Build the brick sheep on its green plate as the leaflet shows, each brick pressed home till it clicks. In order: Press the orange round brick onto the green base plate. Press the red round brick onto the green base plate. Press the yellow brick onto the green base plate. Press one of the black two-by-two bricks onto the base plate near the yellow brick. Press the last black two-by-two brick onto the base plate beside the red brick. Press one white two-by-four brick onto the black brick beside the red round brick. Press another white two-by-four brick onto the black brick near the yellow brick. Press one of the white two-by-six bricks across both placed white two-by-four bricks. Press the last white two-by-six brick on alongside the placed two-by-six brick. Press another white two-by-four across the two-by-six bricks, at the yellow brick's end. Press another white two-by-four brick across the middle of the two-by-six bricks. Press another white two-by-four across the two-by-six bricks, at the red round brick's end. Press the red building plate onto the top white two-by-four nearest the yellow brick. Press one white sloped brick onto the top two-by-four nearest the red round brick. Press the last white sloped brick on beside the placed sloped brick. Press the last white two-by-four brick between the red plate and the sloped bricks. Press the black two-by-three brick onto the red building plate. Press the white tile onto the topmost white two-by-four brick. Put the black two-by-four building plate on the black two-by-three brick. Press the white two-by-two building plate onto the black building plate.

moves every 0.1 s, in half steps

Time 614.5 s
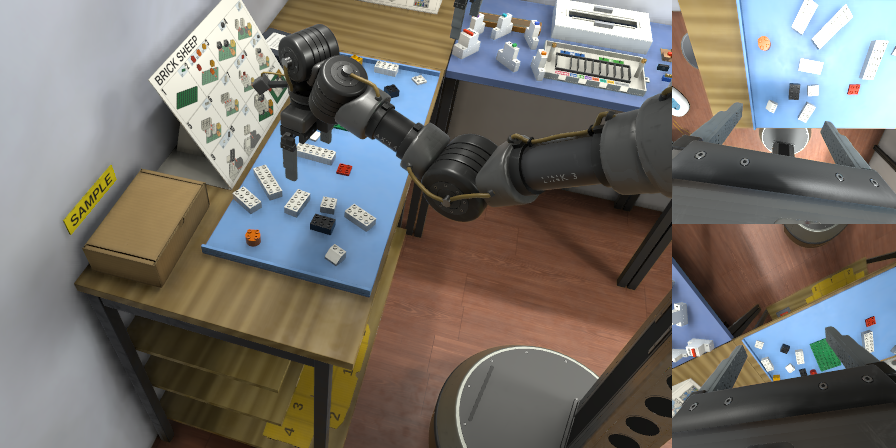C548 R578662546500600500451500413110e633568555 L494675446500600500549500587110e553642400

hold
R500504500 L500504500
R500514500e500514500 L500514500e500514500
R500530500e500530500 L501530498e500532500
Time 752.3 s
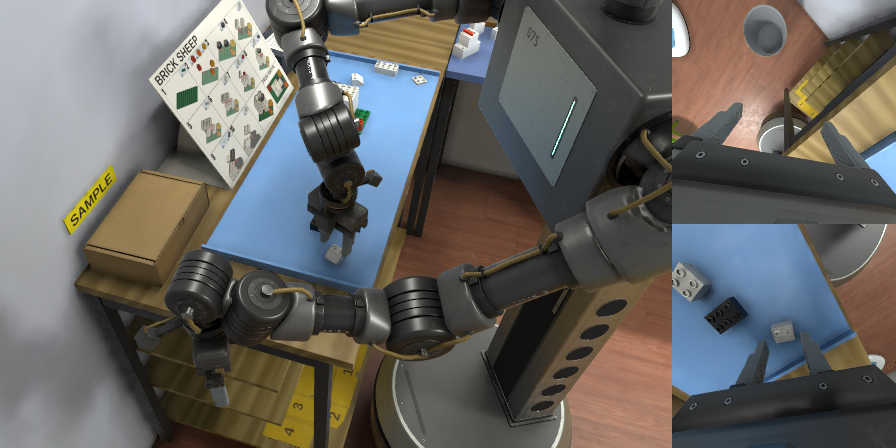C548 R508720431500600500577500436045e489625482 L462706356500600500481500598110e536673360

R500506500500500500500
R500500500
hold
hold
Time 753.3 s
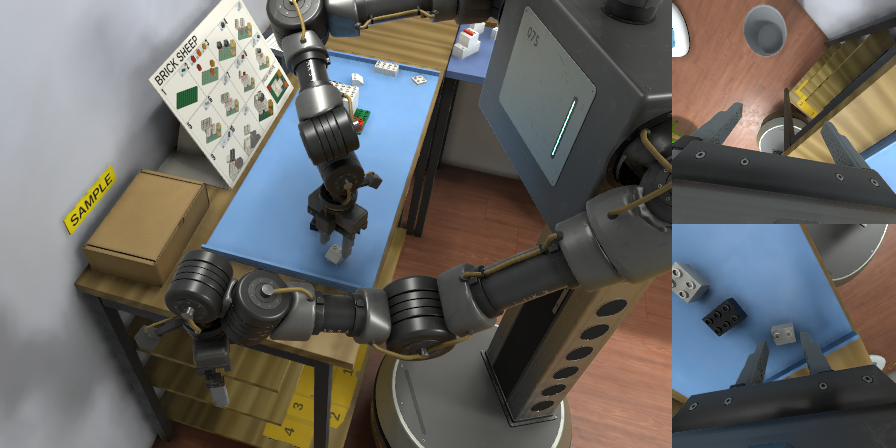C548 R508721431500600500577500436045e489626482 L462706356500600500481500598110e536673360

hold
R500512500500502500500
R500524500500504500500
R502530501
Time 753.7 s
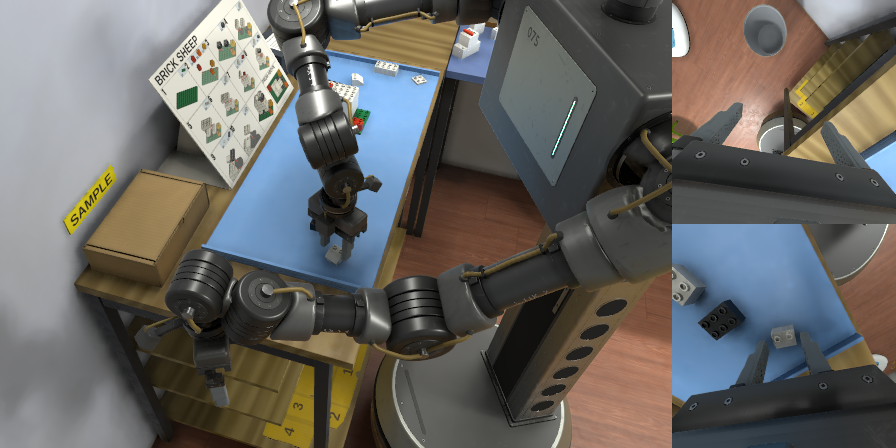C548 R508724431500600500576500435045e489628482 L462706356500600500481500598110e536673360

R500526500
R500516500
R500508500
hold
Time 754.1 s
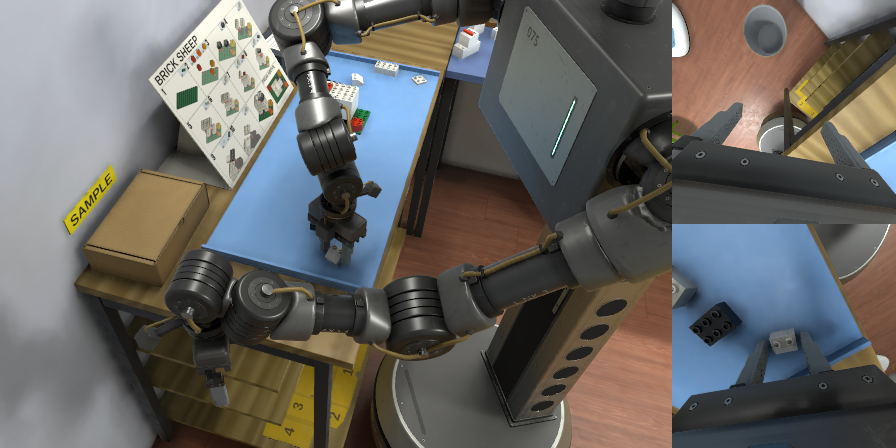C548 R508727431500600500576500435045e490631482 L462706356500600500481500598110e536673360

hold
R500500500500500500460
R500500500500500500460
R500500500500500500460
R500498500500500500469
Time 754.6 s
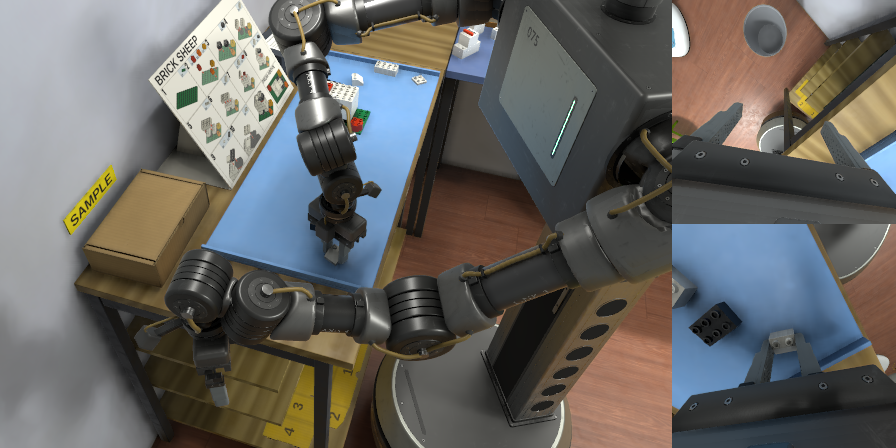C548 R508727431500600500576500435030e490631482 L462706356500600500481500598110e536673360

R500496500
R501484503
R501470507500498500500
R502454525500490500500
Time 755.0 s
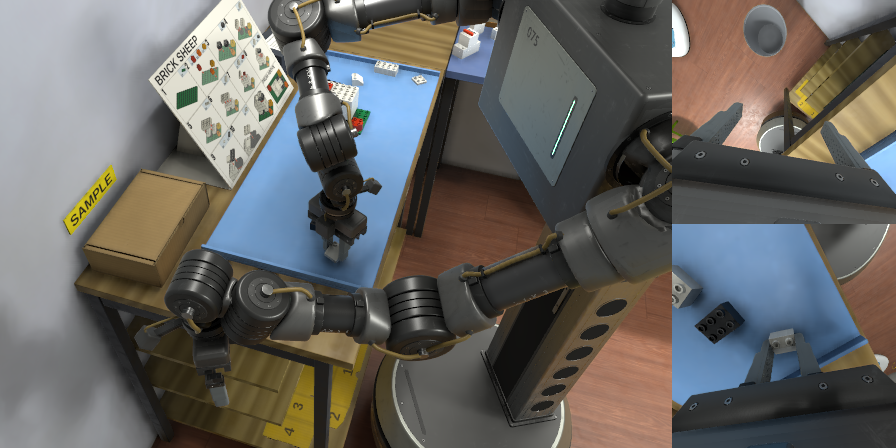C548 R508725431500600500576500435030e489629483 L462706356500600500481500598110e536673360

R505444546500480500500e490450544
R504454566500470500500e493450557
R505470575500462500500e499466568
R506484578501460498500e503478574
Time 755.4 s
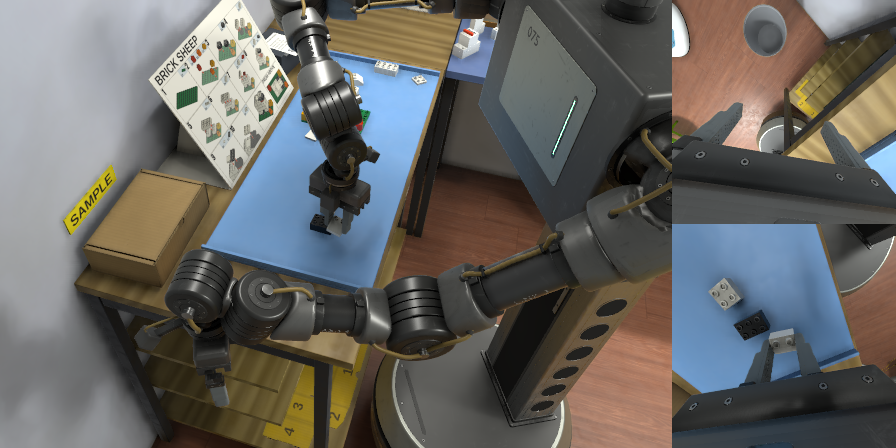C548 R509716443500600500587500450030e488620493 L462706356500600500481500598110e536673360

R504486577501458498500e508486577
R504486577500460500500e512484578
R504484577502458501500
R505484575502460501500
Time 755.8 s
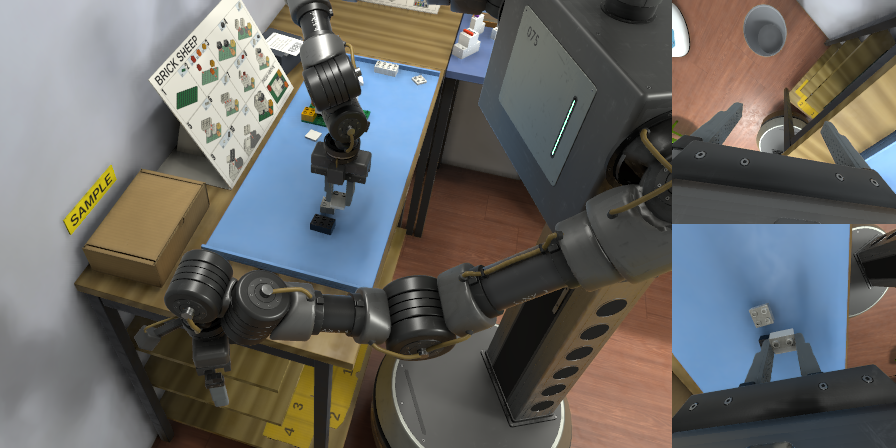C548 R510713456500600500596500473030e490617509 L462706356500600500481500598110e536673360

R505484575500460500500
R504484577500460500500
R506486578500458500500
R506486576500458500500
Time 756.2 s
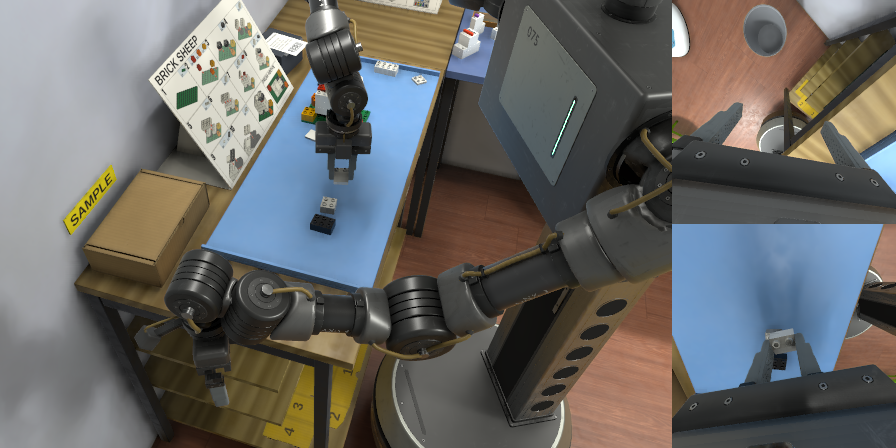C548 R510710471500600500600500501030e496614526 L462706356500600500481500598110e536673360

R505484575500458500500
R504484577502460501500e548482578
R505484575502460501500e550480577
R505486575500458500500e560482579
